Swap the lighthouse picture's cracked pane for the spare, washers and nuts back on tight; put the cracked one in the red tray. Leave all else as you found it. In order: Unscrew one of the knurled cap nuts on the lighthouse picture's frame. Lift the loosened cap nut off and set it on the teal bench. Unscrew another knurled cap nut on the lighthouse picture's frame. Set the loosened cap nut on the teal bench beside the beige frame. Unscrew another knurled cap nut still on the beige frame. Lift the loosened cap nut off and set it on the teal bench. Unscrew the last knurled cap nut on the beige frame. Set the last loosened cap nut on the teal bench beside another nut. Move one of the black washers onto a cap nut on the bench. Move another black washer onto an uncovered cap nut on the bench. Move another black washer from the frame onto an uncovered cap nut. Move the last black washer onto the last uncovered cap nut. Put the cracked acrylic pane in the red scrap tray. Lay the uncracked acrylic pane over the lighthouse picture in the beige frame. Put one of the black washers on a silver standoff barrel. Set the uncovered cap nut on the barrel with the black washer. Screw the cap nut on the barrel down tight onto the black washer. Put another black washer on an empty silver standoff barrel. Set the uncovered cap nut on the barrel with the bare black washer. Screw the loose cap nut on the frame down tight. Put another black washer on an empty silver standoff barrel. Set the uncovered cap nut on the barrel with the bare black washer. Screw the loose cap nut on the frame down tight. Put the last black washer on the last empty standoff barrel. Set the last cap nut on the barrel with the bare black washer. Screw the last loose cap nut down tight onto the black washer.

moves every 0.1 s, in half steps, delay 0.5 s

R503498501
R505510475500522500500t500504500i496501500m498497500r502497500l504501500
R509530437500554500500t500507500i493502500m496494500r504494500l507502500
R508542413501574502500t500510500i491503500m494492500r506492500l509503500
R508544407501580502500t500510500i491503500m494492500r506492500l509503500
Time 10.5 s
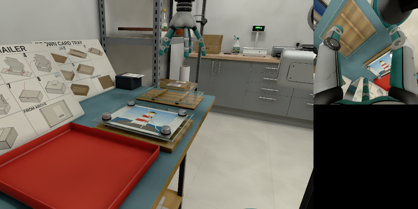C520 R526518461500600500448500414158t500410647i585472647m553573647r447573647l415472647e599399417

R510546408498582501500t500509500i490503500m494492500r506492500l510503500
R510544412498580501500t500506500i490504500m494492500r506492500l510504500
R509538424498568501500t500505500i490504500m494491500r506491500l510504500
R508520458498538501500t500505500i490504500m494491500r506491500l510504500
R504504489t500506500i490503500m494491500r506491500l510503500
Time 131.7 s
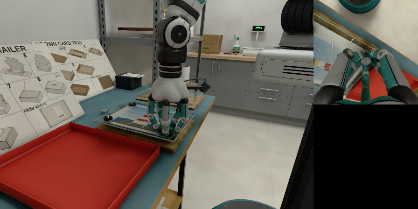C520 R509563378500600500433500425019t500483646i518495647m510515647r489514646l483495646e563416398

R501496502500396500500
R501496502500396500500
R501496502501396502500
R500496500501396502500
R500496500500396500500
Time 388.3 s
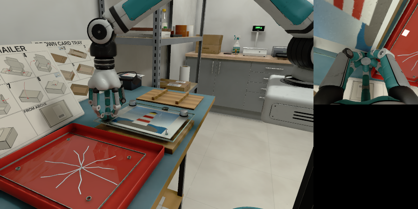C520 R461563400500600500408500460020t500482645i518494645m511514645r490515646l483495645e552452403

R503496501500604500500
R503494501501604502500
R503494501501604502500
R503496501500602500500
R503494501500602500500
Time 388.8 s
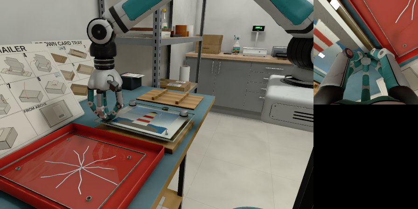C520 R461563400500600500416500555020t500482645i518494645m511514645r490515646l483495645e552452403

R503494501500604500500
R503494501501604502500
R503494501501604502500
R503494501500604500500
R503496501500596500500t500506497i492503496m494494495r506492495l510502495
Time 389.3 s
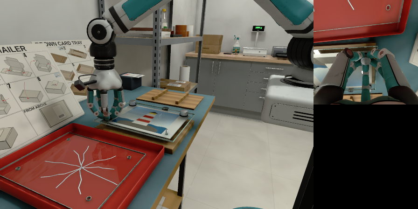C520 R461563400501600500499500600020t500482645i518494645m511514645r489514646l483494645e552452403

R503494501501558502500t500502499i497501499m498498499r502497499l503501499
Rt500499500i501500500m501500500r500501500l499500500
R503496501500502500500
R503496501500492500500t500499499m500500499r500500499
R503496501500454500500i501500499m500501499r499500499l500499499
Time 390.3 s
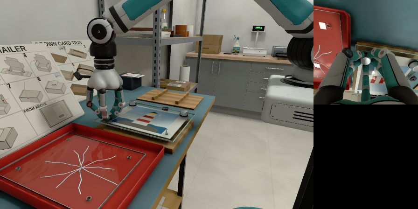C520 R461563400500600500593500536024t500480646i519494645m512515646r488516646l481494646e552452403

R503498501500396500500i502499501m501502501
R503498501500396500500r499501501
R503498501499398498500l499500500
R503498501499398498500t500499500
R503498501500396500500
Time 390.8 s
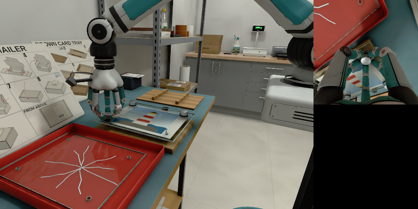C520 R461563400500600500531500595031t500477645i522493645m514519646r486519646l478493646e552452403

R504496500498396501500
R504496500500398500500
R504498503500398500500
R503498501500396500500
R503498501500396500500
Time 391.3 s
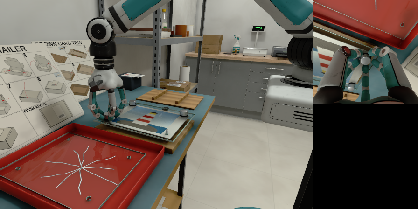C520 R461563400501600500438500579034t500475646i524492646m515520646r485520647l477493646e552452403

R503498501500398500500
R503498501500398500500
R501498502500396500500
R503498501500396500500
R503498501500398500500
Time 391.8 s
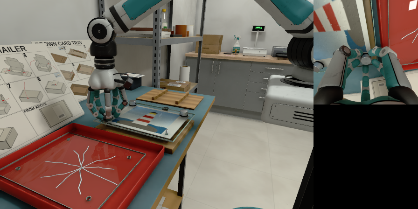C520 R461563400500600500400500492035t500474646i524492646m515520646r485520647l476493646e552452403

R502496499500398500500
R502496499500396500500
R503498501500396500500
R503498501498398501500
R503498501498398501500
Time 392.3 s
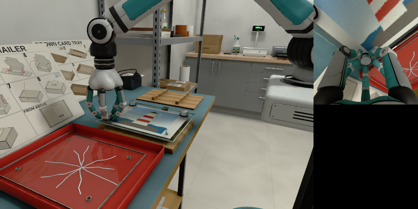C520 R461563400500600500451500413035t500474646i524492646m515520646r485520647l476493646e552452403

R503496501500396500500
R503496501501396502500
R502498499501418502500t500503500i498501500m499498500r503497499l503501500
R503498501500460500500t500504500i496501500m497496500r504496499l504501500
R503498501t500504500r503496500l505501500
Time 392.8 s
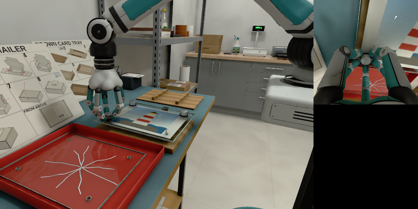C520 R461563400500600500545500410035t500474646i524492646m515520646r485520647l476493646e552452403

Rt500504500i496501500m497496500r503496500l505501500
Rt500504500i496502500m497496500r503496500l505501500
Rt500504500i496502500m497496500r500499500l505502500
Rt500505500i500501500m500499500l500500499
R503498501500520500500t500503498i495502497m497495497r504495497l505502497
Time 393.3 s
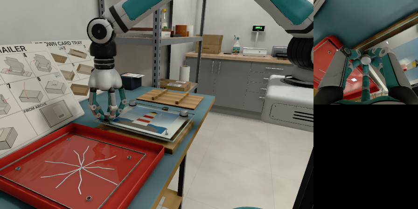C520 R461563400500600500594500467030t500477646i522493646m514519647r487518646l478493647e552452403

R503498501500560500500t500506496i489503494m493490493r508489493l511504493
R503498501500592500500t500506496m492490493r508489493l512503494
R502496504500604500500t500507496i489504494m492490493l513503494
R502496504501606502500t500508496i487506493m491489493r509489493l514503493
R504496503501604502500t500509495i486506492m490488492r510487492l515504492
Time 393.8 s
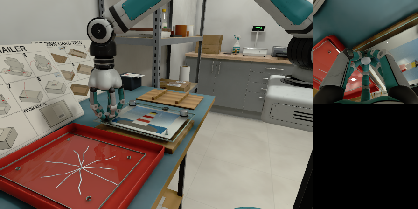C520 R461562400500600500594500466023t500481647i519494647m511516648r488516647l482494648e552452403

R504496503500604500500l515503492
R504496503500604500500
R505496502500604500500m489488492
R505496502500606500500
R504496500500606500500
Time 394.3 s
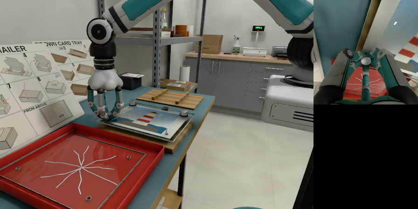C520 R461563400500600500542500409020t500482646i518494646m511514646r489515646l483495646e552452403

R504496500500604500500
R504496500500604500500
R504496500500604500500
R504496500500604500500
R504496500500604500500
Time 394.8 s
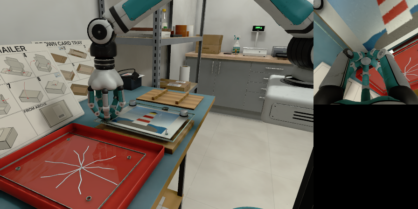C520 R461563400500600500447500415020t500483646i517494646m511514647r489514646l483495646e552452403

R504496500500606500500
R504496498500606500500
R504496498500604500500
R504496498500604500500
R504496498500578500500i486507492m488489491l516501492
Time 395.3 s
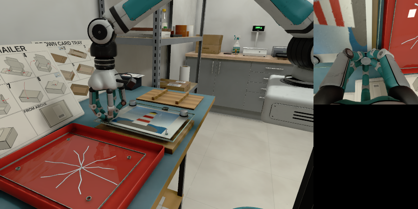C520 R461563400500600500400500498020t500482646i517494646m511514647r489514646l483495646e552452403

R504496498498534501500
R504496498498508501500i487508492m487490491r508487492l516499492
hold
hold
R504496498500524500500
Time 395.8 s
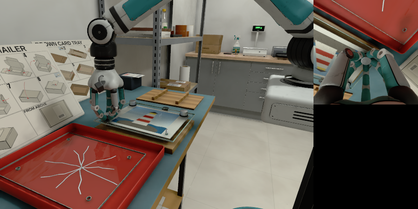C520 R461563400500600501444500583020t500483646i517493646m512514647r491515646l483496646e552452403

R502496499500562500500
R502496499500584500500i487509492m486490491l516498492
R502496499500590500500
R502496499498568501500m485491491r507486492
R502496499498532501500
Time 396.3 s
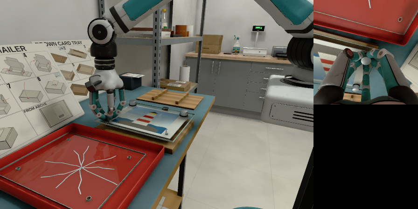C520 R461563400500600500457500590020t500483646i518493646m512514647r491515646l483496646e552452403

Rm483492491r504485492l517497492
R502496499500502500500l514502492
hold
Rm482493491r504484492l514505493
R502496499500526500500
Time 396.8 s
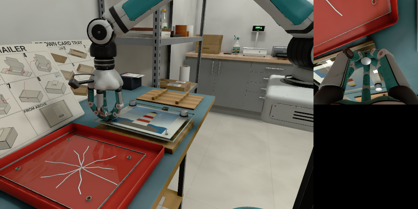C520 R461563400500600500521500598020t500482646i517494646m513513646r492516646l483496646e552452403

R502496499500562500500
R503496501498562501500t501508496i489508493m482493490r503483491l515504491
R504496500498532501500
Rt501508496i491509493r502481491
hold
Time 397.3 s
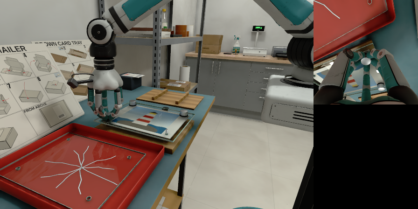C520 R461563400500600500524500597020t500483645i517494646m512513646r492516646l485492646e552452403

Rt501507496i490506494m484492491r503483491l514504492
Rt500503498i496504497m493496496r502492496l507502496
Rt500499500i499500500m500500501r501500500l500501500
Ri501500500m500501500r500501500l499500500
R503496501500500500500r499500500
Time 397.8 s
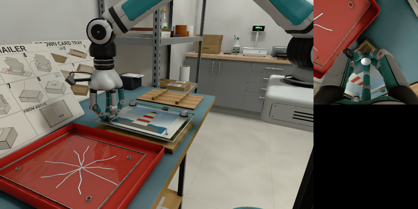C520 R461563400500600500556500583020t500483645i516494646m513513646r492516646l484493646e552452403

Rt500499500i500500499m499501499r498500500l499499500
Rt500498500i501500500m499502500l499499500
Rt500494500i505499500m502506500r495504500l494498500
Rt500492500i509498500m503509499r493505499l491498499
Rt500494501i507499501l492499500
R503494501m501504500r496502500
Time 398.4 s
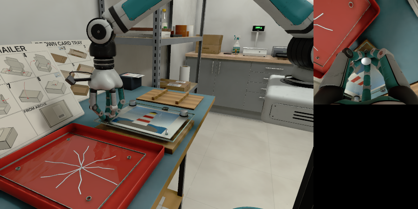C520 R461563400500600500556500583024t500481646i518493646m515514647r492519647l483493647e552452403

R503486501501498502500t500499501
R503478501501492502500t500499500i501500500m499500501
R504468498500484500500
R512462507500478500500
R537468531500474500500
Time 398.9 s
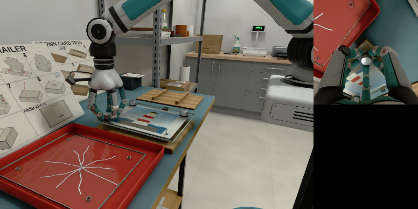C520 R461563400501600500556500583039t500473646i525492646m517522646r485523646l475491646e552452403

R564480556500474500500
R580490570500474500500
R584496573500474500500
R585498572499476498500
R585498572499476498500
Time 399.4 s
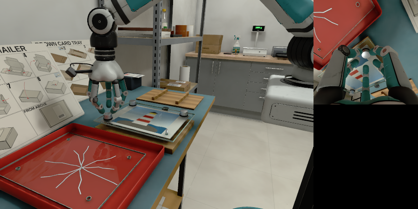C520 R463556401500600500544500590040t500472646i527492647m517522647r484523647l473491647e554449403

R586498574502474499500
R586498574502474499500
R585498572500476500500
R580502570500476500500
R565514558502474499500
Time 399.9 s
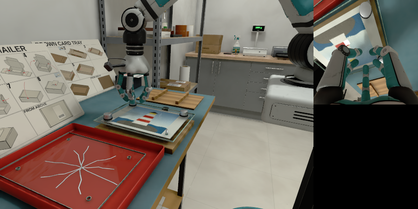C520 R484554420500600499521501598040t500472646i527492647m516522647r484523647l473491647e568437410

R548520539501476497500
R525514519
R509504505502496499500
R502498499
hold
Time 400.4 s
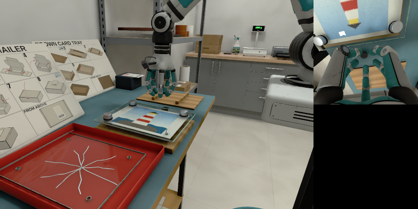C520 R506555440499600499497500600040t500472646i527492647m516522647r484523647l473491647e582429416

hold
R502522504
R504546503
R503554501
R503548501
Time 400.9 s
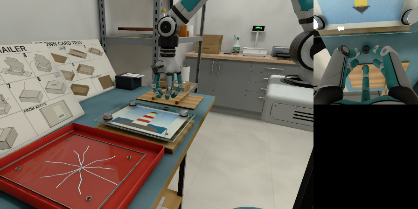C520 R511558443500600500488500599040t500472646i527492647m516522647r484523647l473491647e584428418

R504538500
R504526500t500501500i498500500m499498500r501498500l502501500
R503512501t500505500i495501500m497496500r503496500l505502500
Rt500508500m497496500r503496500
R503498501498498501500t500505500i495502500m496496500r503496500l505502500
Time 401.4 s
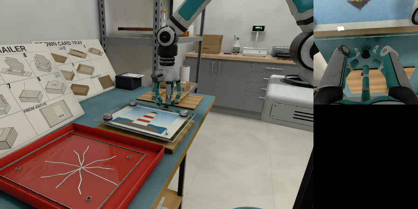C520 R511567444501600500488500599040t500472646i527492647m516522647r484523647l473491647e579431420

Rt500505500i495502500m496495500r503496500l505502500
Ri495502500r503496500l505501500
Rt500502499i497501498m498497498r502497498l504501498
Rt500505497i493502496m495493495r504494496l508503495
Rt500508495i489503493m492490492r507491493l512505492
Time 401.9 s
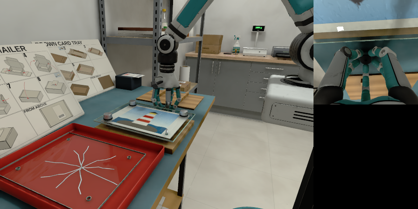C520 R511572444500600500488500599031t500478647i523492647m514519647r486520647l477493647e575434421

R502496499i490503494r506491494l511504494
R502490499500496500500m492491494
R503480501501488502500
R503468501501468502500i491502496r506492495l510505495
R503458501500448500500
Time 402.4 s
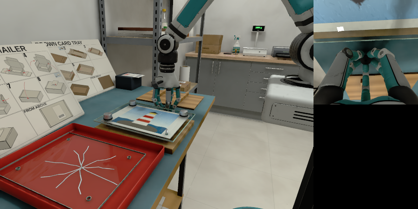C520 R511572444500600500488500599025t500480646i519494646m513516647r488517646l481493646e575434421

R502436499499436498500
R502420490500432500500
R502432453500426500500
R500456416500422500500
R497480391499424498500
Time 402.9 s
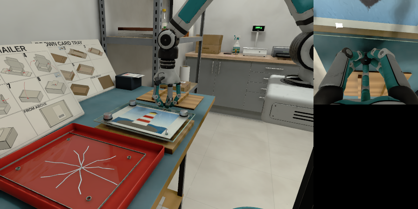C520 R511567443500600500470500596024t500481646i518494645m512516646r488516646l481493646e578432420

R498492379499430498500
R499498377500432500500
R499500377498432501500m491492494l510506494
R499498377498434501500
R497498377498434501500
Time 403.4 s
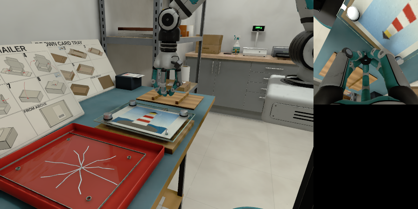C520 R510552430500600500416500555024t500481646i518494646m512516646r488516646l481493646e588426413

R497498377497432499500
R499500385497438499500
R500500429498462501500
hold
R501498502
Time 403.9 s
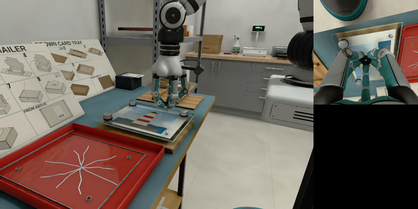C520 R509552396500600501400500493024t500481645i518494646m512516646r488517646l481494646e589425403

hold
R503502501
R503524501
R503546501
R501546502
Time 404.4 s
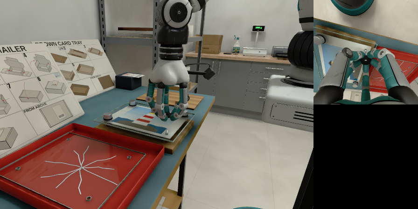C520 R509552377500600501409500457024t500481645i518494646m512516646r488517646l481494646e587426396

R501530502
R503516501
R503508501500498500500
R503506501
R503504501
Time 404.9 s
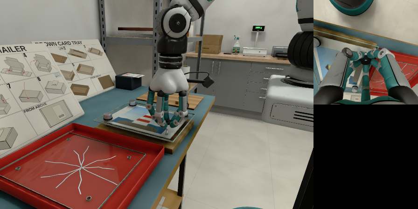C520 R509558377500600500409500458024t500481645i518494646m512516646r488517646l481494646e584428396

hold
hold
hold
R503500501500502500500t500503498i496501498m495496497r503495497l505503497
Rt500499500i499500500m500499500r500499500l501500500
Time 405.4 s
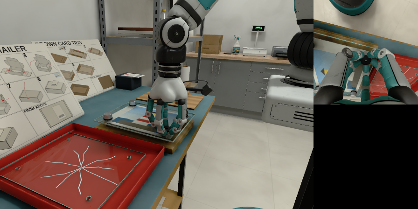C520 R508563377500600500410500457024t500481645i518494646m512516646r488517646l481494646e580430395

Ri501500500m501500500r500501500l499500500
Rm500501500r500501500
Rt500499500i501500500m500501500r500501500l499500500
Rr499501500
Rt500495500i505498500m503504500r497504500l495499500
R503496501t500495501i505498500r497504500
R503488501498498501500t500495501i505498500l496499500
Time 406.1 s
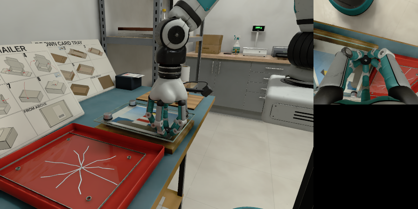C520 R509563377500600500409500458027t500479646i519494646m513517647r487517646l480493646e580430395

R503478501498494501500m501502500
R503468501500486500500t500498500l499499500
R502464513500480500500
R504468549500476500500r499500500
R505476589500474500500
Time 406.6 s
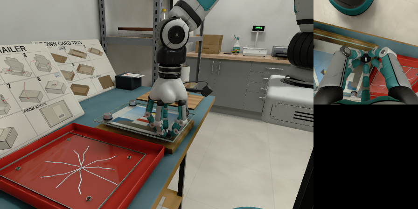C520 R509563377500600500409500458035t500475646i523493646m515520647r485521646l476492646e580430395

R506488610500474500500
R506496619502476499500
R507498621503476501500
R507498621501476502500
R507498621500474500500
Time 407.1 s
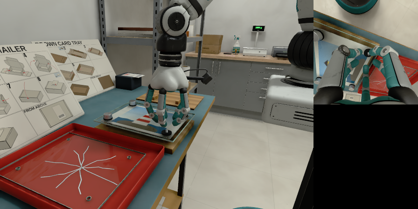C520 R509556382500600500416500445039t500472646i526492646m516522647r484522646l474491646e585427398

R505500622502474499500
R505502622503474501500
R508510609503474501500
R506530573502474499500
R504542536502476499500
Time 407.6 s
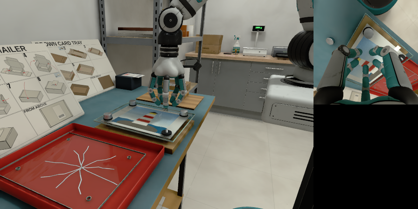C520 R510554413500600499432499427040t500472646i526492646m516522647r483522646l474491646e588426408

R502528513
hold
hold
hold
R501522502
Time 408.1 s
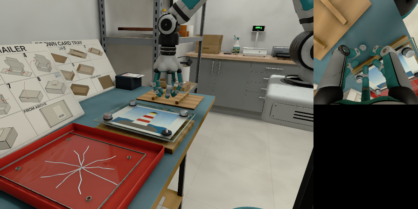C520 R511557442500600499452499412040t500472646i526492646m516522647r483522646l474491646e584428417

R501544502501500502500t500501500i499500500m499499500r501499500l501501500
R502548499m499498499l502501499
R502542499t500505498i494502497m496494497r504495497l506502497
R504532500t500502500i499500500m499499500r501499500l501500500
R503522501t500502499i498501499m498498499r502498499l502501499
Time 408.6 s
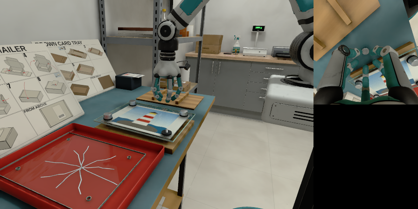C520 R511561443500600500457500410040t500472646i526492646m516522647r483522646l474491646e582430419

R503510501t500499501i503499502m501502502r499502502l497499502
Rt500502501i499500501m499499501r501499501l501500501
Rt500503501i498501501m499498501r501498501l502501501
Rt500504500i496501500m497496500r502496500l504501500
Rt500505500i496501500m497496500r503496500l504501500
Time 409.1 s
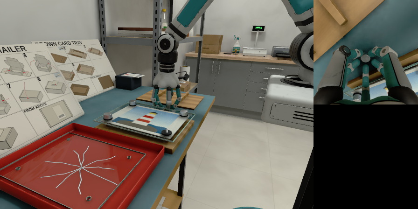C520 R511573443500600500457500410032t500476645i523493645m514519645r486519645l477493645e575434421

Ri496501500r503496500l504501500
Rt500501500i499500500r501499500l501500500
Rt500503498i495502498m496495497r503496497l505502498
R503498501t500507496i491503495m494491494r506492494l509503495
R503490501500496500500t500508495i490504494m493490493r507491494l510504494
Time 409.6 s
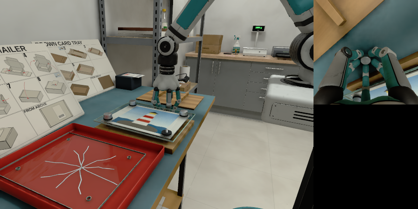C520 R511574444500600500457500410029t500478647i522493646m513518647r486518647l478493646e574434421

R503480501500490500500t500507496i491503495m494491494r506492495l509503495
R502468499500474500500m494492495
R502458499500460500500
R503440501500454500500
R502424499500450500500
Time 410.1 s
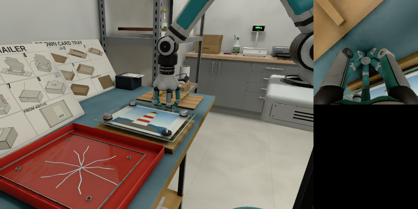C520 R511574444500600500457500410021t500481646i518494646m511515646r489515646l482494646e574434421

R502422481500446500500
R500432458500442500500
R499458428500444500500
R499484401499448498500
R499498390499450498500
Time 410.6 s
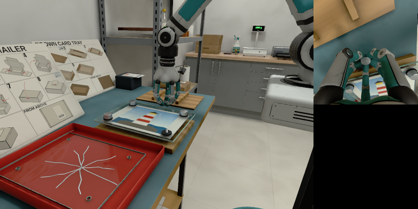C520 R511564443500600500483500401020t500482645i517494645m510514646r489515645l483494645e580431419

R498498388498452501500
R499498390498452501500
R500498389498452501500
R499498390498452501500
R499498390498450501500l508501496
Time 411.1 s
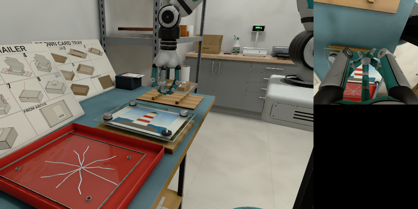C520 R510550428500600501534500406020t500482645i517494645m510514646r489515645l483494645e589425411

R499500390497450499500
R497500397497456499500
R499498436498474501500
R501498479
hold
